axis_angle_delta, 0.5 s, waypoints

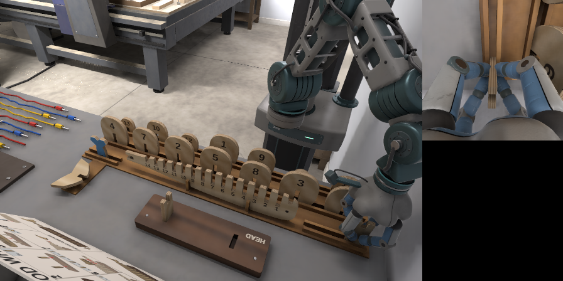R 484 268 48, 0 0 -100, -77 64 0, 11, tips 0 -15 156, 16 0 156, 0 15 156, -17 0 155. Base. Camera 950 130 578, -69 -35 -63, -47 88 3

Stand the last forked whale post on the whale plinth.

position: 0.0 0.0 1.7; rotation: 0.01 0.00 -1.00 0.3; gripper: 0.0; thumb: 0.0 2.6 -1.7; index: -3.8 0.0 -3.0; middle: 0.0 -3.8 -3.0; ring: 3.4 0.0 -2.6
base: 0.0 0.0 0.0
